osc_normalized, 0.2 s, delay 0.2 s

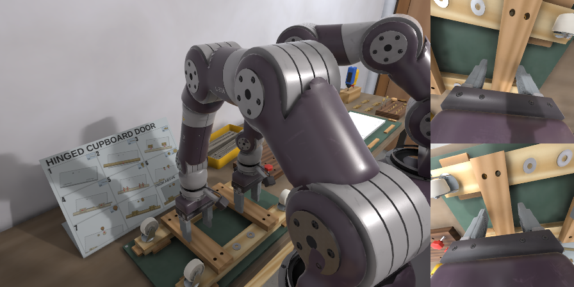R 436 -103 65, 1 0 -100, 0 100 0, 66. L 460 81 67, 0 0 -100, 0 100 0, 63. Base. Camera 1 429 636, 65 -60 -47, -69 -72 -3

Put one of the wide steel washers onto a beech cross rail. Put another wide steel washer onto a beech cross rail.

[-0.159, 0.148, -0.008, 0.000, 0.000, 0.000, 0.27, 0.239, -0.133, -0.009, 0.000, 0.000, 0.000, 0.27, 0.000, 0.000, 0.000]
